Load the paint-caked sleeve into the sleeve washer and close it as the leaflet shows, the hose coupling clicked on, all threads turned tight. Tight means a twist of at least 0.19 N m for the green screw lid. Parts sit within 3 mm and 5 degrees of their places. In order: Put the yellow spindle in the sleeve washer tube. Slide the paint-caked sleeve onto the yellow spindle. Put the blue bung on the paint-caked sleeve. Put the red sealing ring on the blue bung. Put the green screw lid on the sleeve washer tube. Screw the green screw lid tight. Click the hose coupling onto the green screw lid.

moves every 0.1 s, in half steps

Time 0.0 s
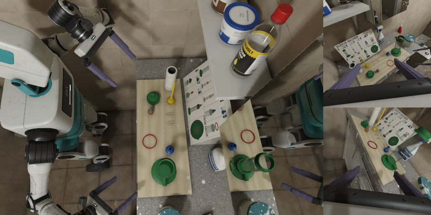C567 R468743250562555556578459452128e368749234 L471658352564571470457500410128e440664422

R500500500500500500460
R504496508500500500460 L502492500498500498500e494492506
R508492518500502502460 L506478500496498496500e486478514
R518484538502504504500 L510454502492494492500e472456524
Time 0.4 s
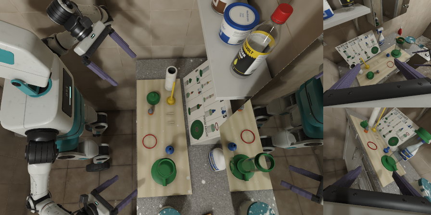C567 R469742253562555555578460451107e368749234 L472654352565569469458499409128e438662424

R528474562504506506460 L516426502488492488500e458438530
R540466578504508508460 L518404504484490484500e446430530
R500500502500500500473 L500500502500500500500
hold
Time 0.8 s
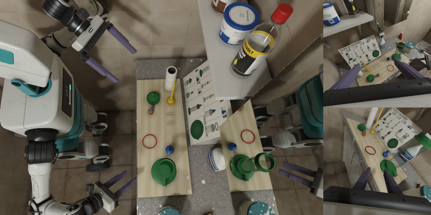C567 R473739261562557554578463449050e373747230 L473648351568566469460498408128e434656426

hold
hold
hold
hold
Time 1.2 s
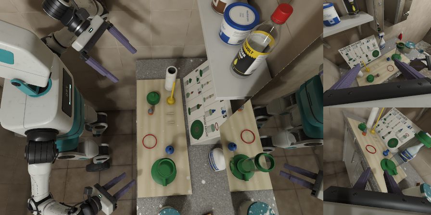C567 R472740259562556555578462450050e371748232 L473648351568566469460497408128e434656426

B502500494
B509500479
R500500498 B517499461
R502502496 L504502496 B522499448
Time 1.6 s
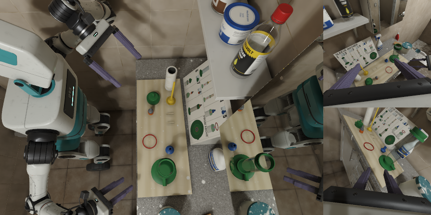C567 R470740251567556549573462444050e368748232 L479648344566566463453497412128e443656423

B523499443
B522499448
B516499461
B508500480
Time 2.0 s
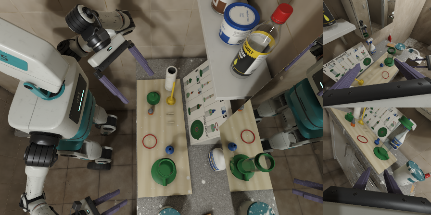C567 R465740238573556540565463434050e361748235 L487649328560566455441497419128e464656411

R498498502
L497498505
R500500502
hold
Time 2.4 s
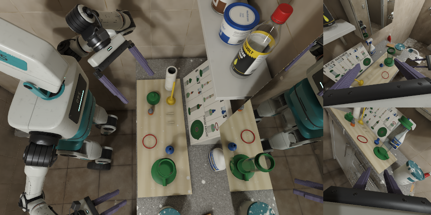C567 R465740239573556540565462434050e361748235 L487648329560566455441497419128e465656411

L500500498
hold
hold
hold
R510502510 L502490500498498498500
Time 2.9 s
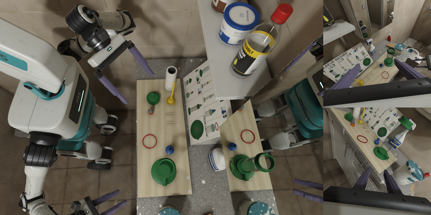C567 R465740239573556540565462434050e361748235 L487648329560566455441497419128e465656410

R522504524502500502500 L504476501495498497500e488482511
R535502545503498505500 L509454502492496494500e475464524
R546500567506494507500 L512434506488492491500e465452528
R550496585507488505500 L512416509485490487500e467456518
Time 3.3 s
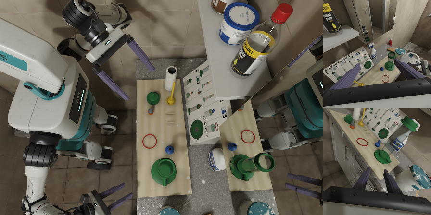C567 R471741246571557542567466434050e366747230 L488641329563562453443496418128e460649414

R548490596507484505500 L511404512482490486500e472464504
R544482603508482506500 L509400514482488486500e473466500
R538476606507480505500 L506400517482488486500
R534474605507482505500 L503402522480488486500
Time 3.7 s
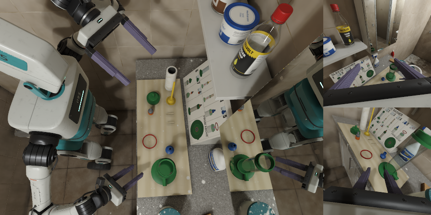C567 R482737270561558554577473442050e381742220 L490618332574548452451490414128e454641414

R530470606505486505500 L499404525480490486500
R530468604505490505500e601470477 L497414523483490489500
R529466602506494507500e612482497 L495428522486490491500
R529462600506498507500e621490520 L495450515490494492500
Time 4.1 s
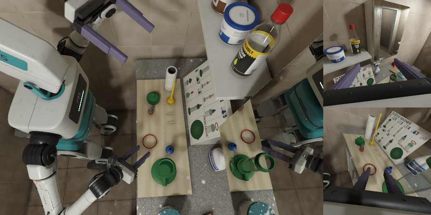C567 R488731292554559561582479448050e403735215 L490599338581536453456482412128e448635413

R529460600504502507500e628496541 L498470511495496495500
R529460600504508507500e630496559 L499486506497498497500
R531458600504512507500e630490575
R532456597504516507500e624480587
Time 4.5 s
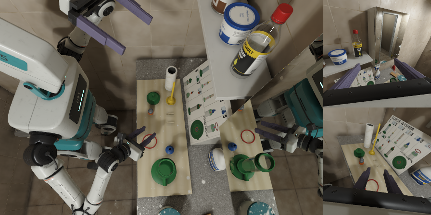C567 R495723314553561559581485443050e431734227 L489595339582532453457481412128e447633414

R534454595502520508500e616470597
R533454593502522508500
R535454592502522508500 L500500500
R537454590502522508500
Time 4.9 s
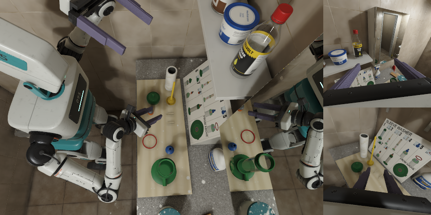C567 R501714331557563552573490432050e454725249 L489595339583532453457481412128e447633414

R541454589502522508500e564430594
R542452587504520507500e550422585
R545452582506518507500e537424580
R546456576506514507500e524438577
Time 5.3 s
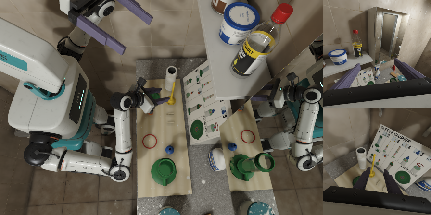C567 R512703353561567543560496420050e466709269 L489595339582532453457481412128e447633414

R541462564503510505500e514452569
R533470548505506503500e506468554
R524478532504502501500e502480528
R514488515e501490512
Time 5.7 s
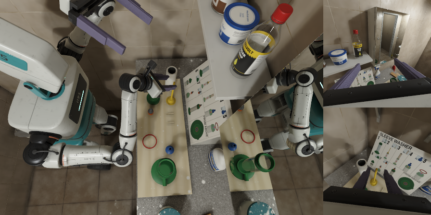C567 R519696364561568541556500417050e468700281 L489595339582532453457481412128e447633414

R505496505
hold
hold
hold
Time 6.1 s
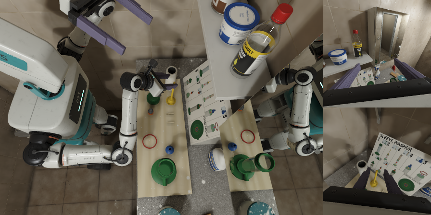C567 R520696365561568541556500417050e468700281 L489595339582532453457481412128e447633414

hold
hold
R505512503
R512524508
R519536512
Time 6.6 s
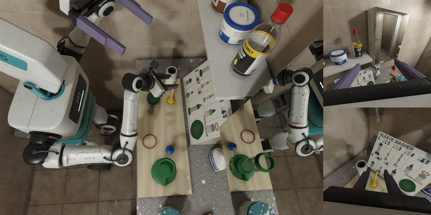C567 R521699366561568541556500417050e468701281 L489595339582532453457481412128e447633414

R522542514
R517536511
R510522508
R505512503
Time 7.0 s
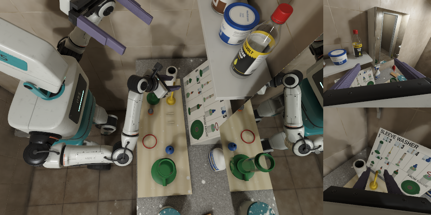C567 R524706368561568541556500417050e467705282 L489595339582532453457481412128e447633414

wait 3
R500500500500500500460
R500500500500500500460
R500500500500500500460
hold
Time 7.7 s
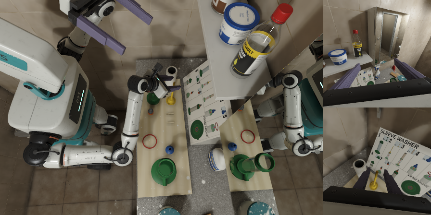C567 R524706368561568541556500417042e467705282 L489595339582532453457481412128e447633414

R500500500500500500460
R500500500500500500479
hold
hold
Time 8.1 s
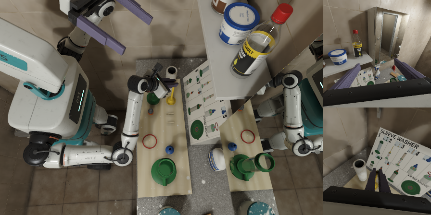C567 R524706368561568541556500417010e467705282 L489595339582532453457481412128e447633414

hold
hold
R500492500
R500480500
R498458500500502500500
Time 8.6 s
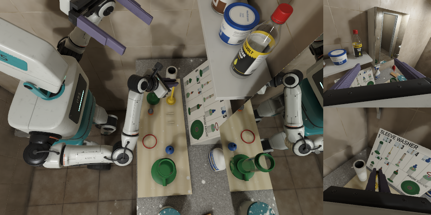C567 R525705368561568541556500417009e467704282 L489595339582532453457481412128e447633414

R493432497500506500500
R482414494500510500500
R468406487500514500500e501416506
R463406472500518500500e499402486
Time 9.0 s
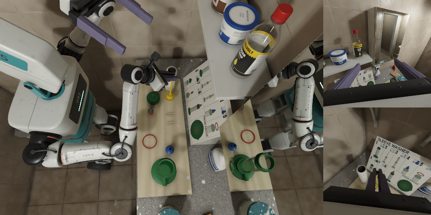C567 R521687366563568537550500414009e468690285 L489595339582532453457481412128e447634414

R468410450500520498500e493402471
R476420432500520500500e487408452
R488432419500518500500e481414433
R496438409500516500500e474422422
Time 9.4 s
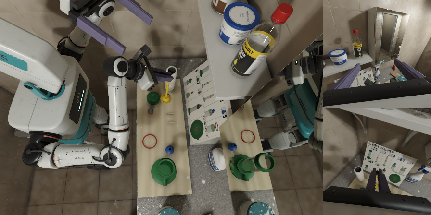C567 R516670353569568527537500407009e466670275 L489595339582532453457481412128e447633414

R499446404500514500500e470436423
R500450402500514500500e465446426
R502452401500516500500e464456432
R504452399500516500500e462460439
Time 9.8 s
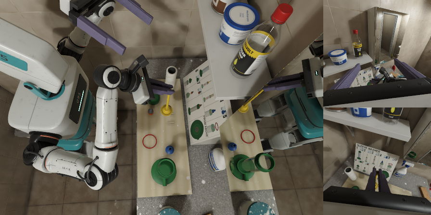C567 R516658331571567519526500403009e458658258 L489595339582532453457481412128e447633414

R504452399500516502500e463466445
R504454399500516502500e460466450
R504456399500516500500e460472452
R501460397500516498500e463482455
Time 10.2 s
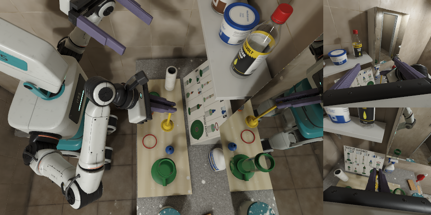C567 R516648309573568511514501401009e450651247 L489595339582532453457481412128e447633414

R501466395500516500500e459482454
R498472392500518500500e459486454
R496476390500518500500
R495486395498516500500e464500457
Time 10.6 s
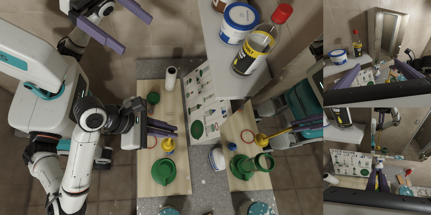C567 R516642286573568502502501400009e442649237 L489595339582532453457481412128e447633414

R494496401498516500500e459500456
R494500421500514500500e469504464
R497502449500510500500
R498502474
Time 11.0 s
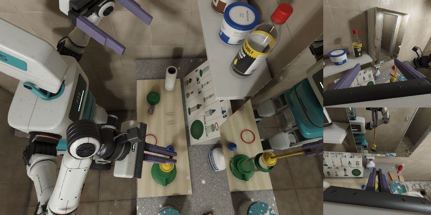C567 R515641268573568495492500400009e435649229 L489595339582532453457481412128e447633414

R500502490
hold
hold
hold
hold
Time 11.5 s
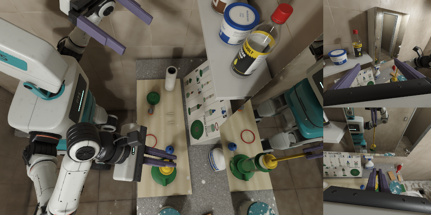C567 R515642267573568494492500400009e435650228 L489595339582532453457481412128e447633414

R500510500
R498520500
R500526500
R500528500
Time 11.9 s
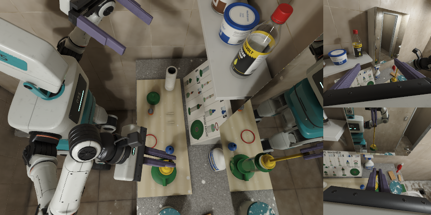C567 R515645267573568494492500400009e435652227 L489595339582532453457481412128e447633414

R500538500
R500552500
R500574500
R500592500
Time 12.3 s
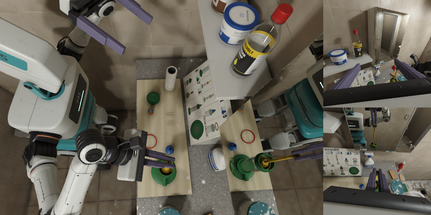C567 R515654267573568494492500400009e434658222 L489595339582532453457481412128e447633414

R500602500
R500604500
R498604500e481544471
R498600500e480536476
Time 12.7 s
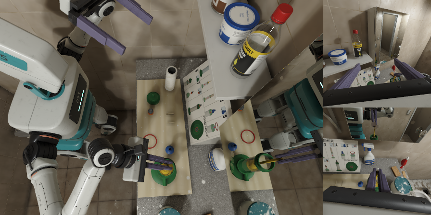C567 R515677267574568494492500400009e431669215 L489595339582532453457481412128e447633414

R498582500
R500562500
R500546500
R500534500
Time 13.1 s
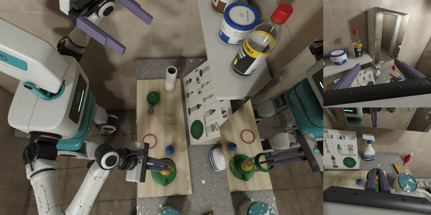C567 R515694267573568494492500400009e428675211 L489595339582532453457481412128e447633414

R500524500
R500520500
R498512500
hold
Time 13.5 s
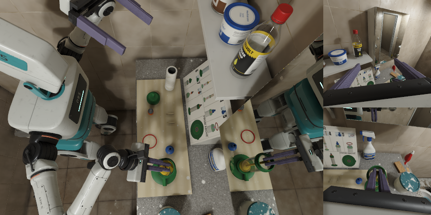C567 R515699267573568494492500400009e428677211 L489595339582532453457481412128e447633414

R500500498
hold
hold
hold
R500502500500500500515
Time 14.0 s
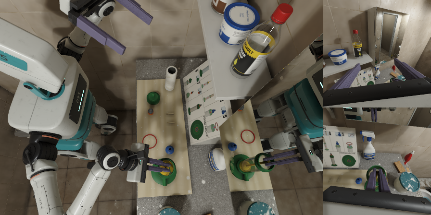C567 R515699267573568494492500400009e428677211 L489595339582532453457481412128e447633414

hold
hold
hold
hold
R500498502
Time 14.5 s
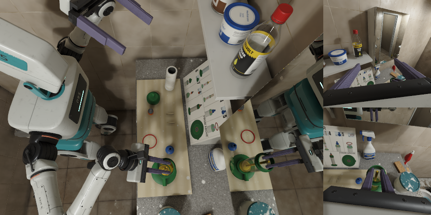C567 R515699267573568494492500400024e427677211 L489595339582532453457481412128e447633414

hold
hold
hold
R494490499
R486478503500500500540
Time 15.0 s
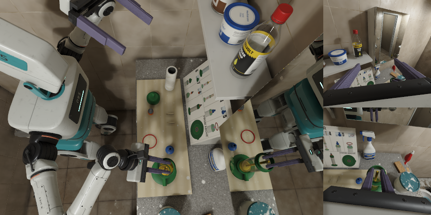C567 R514698267573568494492500400024e428677211 L489595339582532453457481412128e447633414

R473462516500496500540
R465456537500490502540
R468476567500486502540
R479500595500482502540
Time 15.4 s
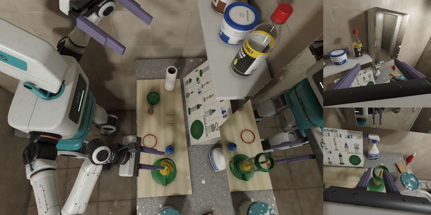C567 R509691273573568498497500400043e429673213 L489595339582532453457481412128e447633414

R483514606499480504535e546474539
R483516606498480502500
R483516606500480502500
R486516608502480502500
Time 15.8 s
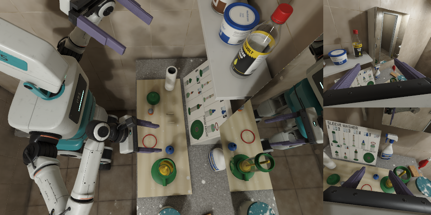C567 R504694295571570507511499401088e440668222 L489595339582532453457481412128e447633414

R492514609502480502500
R496514610500478500500
R500514609500478500500e547494561
R504514608502478500500e541494563
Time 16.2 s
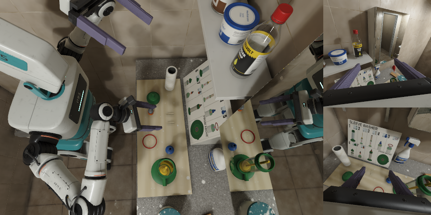C567 R503697322568570520528500404088e451666236 L489595339582532453457481412128e447633414

R512514606502480500500e539498565
R516514605502480498500e538506567
R522512606502480498500e533508566
R526512605502478498500e530510567
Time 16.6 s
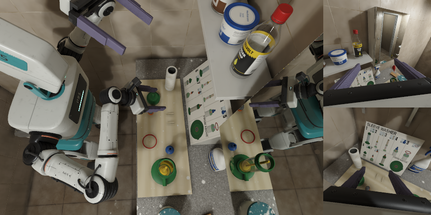C567 R506700345565570530542500409088e460666251 L489595339582532453457481412128e447633414

R528512604503480497500e526512568
R527512602503480497500
R527510602503480495500
R529510602503480495500
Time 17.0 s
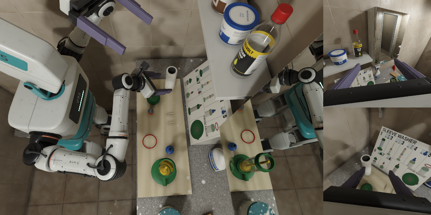C567 R512703368561568540555500417088e465669267 L489595339582532453457481412128e447633414

R528510594503482495500
R524508581503484495500
R517506558503488495500
R512502534502492498500
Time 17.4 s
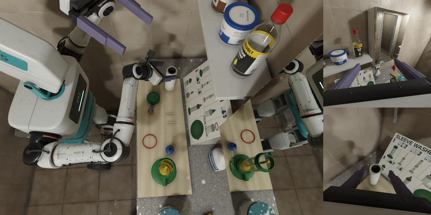C567 R516705386557567548564500424088e466672280 L489595339582532453457481412128e447633414

R507500515
hold
hold
hold
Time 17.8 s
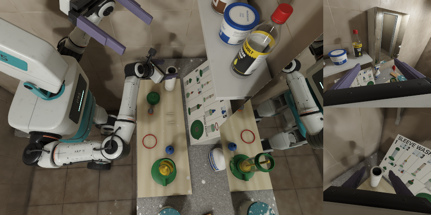C567 R517705388556566549566500425088e466673282 L489595339582532453457481412128e447633414

hold
R505510505
R512522509
R520534514
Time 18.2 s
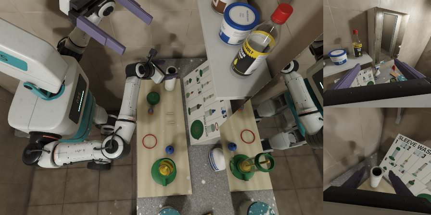C567 R519707389556566549566500425088e467674283 L489595339582532453457481412128e447633414

R522538514
R517532513
R510520508
R505510503
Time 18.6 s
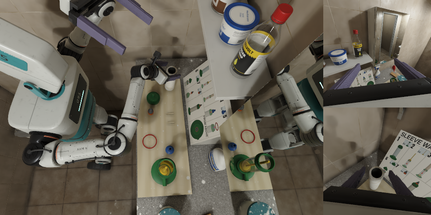C567 R522714391557566549566500425088e467678286 L489595339582532453457481412128e447633414

hold
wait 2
R500500500500500500460
R500500500500500500460
R500500500500500500460
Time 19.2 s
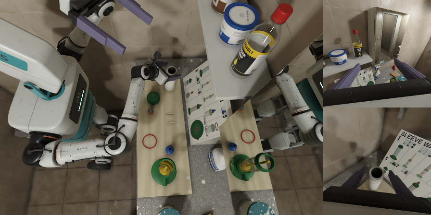C567 R522714392557566549566500425078e467678286 L489595339582532453457481412128e447633414

R500500500500500500460
R500500500500500500460
R500500500500500500490
R500494500500500500490
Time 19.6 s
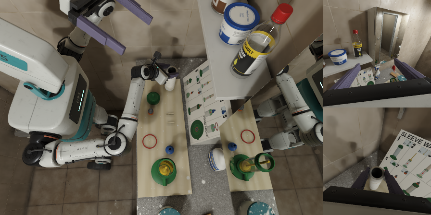C567 R522714392557566549566500425057e467678286 L489595339582532453457481412128e447633414

R500480500500500500490
R500456500
R500428500
R500406500
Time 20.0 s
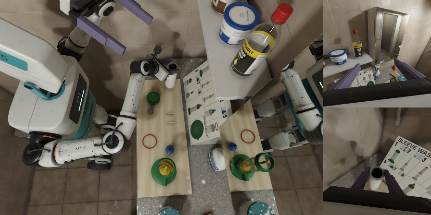C567 R523705391556566549566500425057e466674287 L489595339582532453457481412128e447633414

R498394502
R500392492502504498500
R501394477502512498500
R500408453502520500500
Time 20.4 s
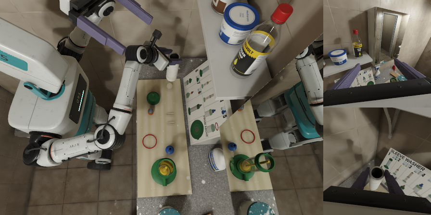C567 R522680388559566546561500421057e462663289 L489595339582532453457481412128e447633414

R497430423500522500500
R496448402500520500500
R496460392500518500500
R494466391500518500500
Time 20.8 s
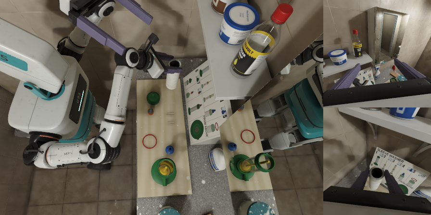C567 R521669367566565537549500413057e460655278 L489595339582532453457481412128e447633414

R494466391498520500500
R494466391498520500500
R494466391500520502500
R494466391500518502500e473482434
